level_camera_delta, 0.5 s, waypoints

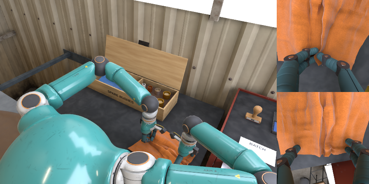R 209 770 492, 0 100 1, 67 -1 74, 111, tips 0 -65 146, 12 63 147, -12 64 147. L 61 773 604, 1 100 0, -56 0 -83, 0, tips 0 -6 141, 12 -19 145, -12 -21 145. Base. Camera 789, 1 62 78, 100 -2 0

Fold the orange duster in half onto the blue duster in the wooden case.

R501493500500500500508t500496500i500505500m500504499 L499504499499500501500t500496498i500506499m500504499 B500500500
